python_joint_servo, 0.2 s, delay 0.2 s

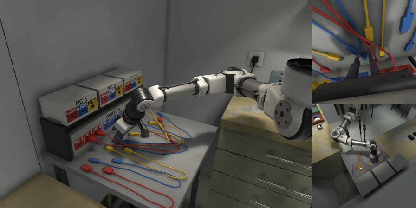R joints 52 83 -99 114 55 -67 57, 792 61 25, 49 10 -87, -19 98 0, 27. Torso joints 623. Base. Camera 250 507 502, 56 -71 -43, -77 -63 3
arm.servo_j([0.915, 1.454, -1.719, 1.986, 0.968, -1.172, 1.002])
arm.gripper.move(0.027)
torso.move(0.623)
base.move(0.000, 0.000, 0.000)

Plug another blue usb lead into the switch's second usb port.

arm.servo_j([0.904, 1.438, -1.731, 1.964, 0.952, -1.162, 0.998])
